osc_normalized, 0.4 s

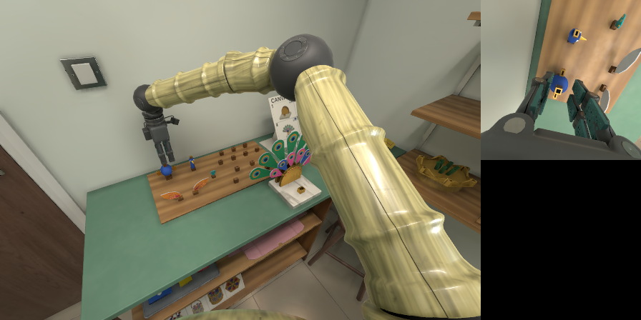R 745 294 128, 0 0 -100, -87 -50 0, 37. Base. Head 0 39. Camera 136 0 597, 78 0 -63, 0 -100 0

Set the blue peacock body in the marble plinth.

[0.005, 0.001, -0.010, 0.002, 0.004, -0.001, 0.34, 0.000, 0.000, 0.000, 0.000, 0.000]
